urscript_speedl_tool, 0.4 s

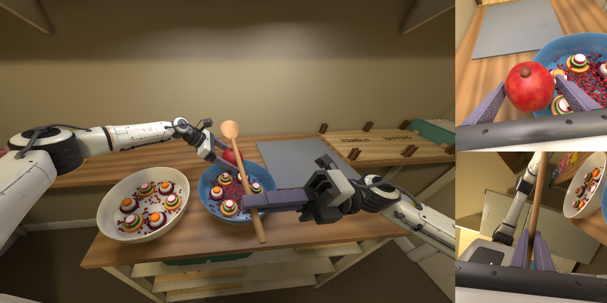R 39 258 167, -99 0 -10, -2 99 15, 11. L 24 427 490, 75 66 9, 12 1 -99, 103. Base. Head 15 38. Camera 1338, 0 61 79, 100 0 0

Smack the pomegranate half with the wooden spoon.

speedl(in_tool([0.000, 0.000, 0.000, 0.00, 0.00, 0.00]), a=5) # right
rq_move(255) # right
speedl(in_tool([-0.006, -0.002, 0.003, 0.00, 0.30, 0.00]), a=5) # left
rq_move(50) # left
set_base([0.000, 0.000, 0.000])
set_head([0.00, 0.00])
